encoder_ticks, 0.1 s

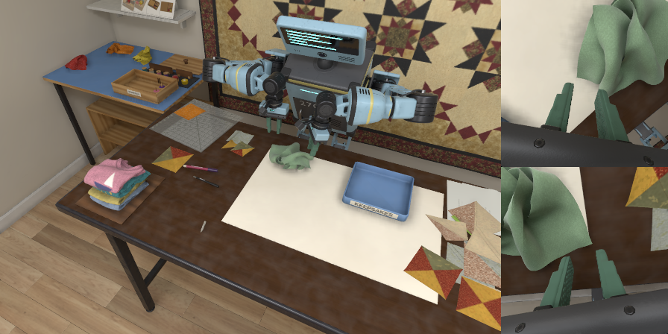R joints 138 35 -86 120 -73 92 80, 405 -105 88, 3 5 -100, 11 -99 -4, 29. L joints 147 30 -100 104 -66 81 15, 472 84 100, 1 -12 -99, -83 -55 6, 28. Torso joints 348. Base. Camera 1435 328 900, -65 -35 -68, -46 89 -1
3614,2445,1066,3416,1214,3089,2957,29,3719,2390,913,3236,1298,2973,2223,28,348,0,0,2048

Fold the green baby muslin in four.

3600,2437,1042,3420,1192,3077,3006,29,3715,2362,885,3228,1288,2969,2334,26,348,0,0,2048
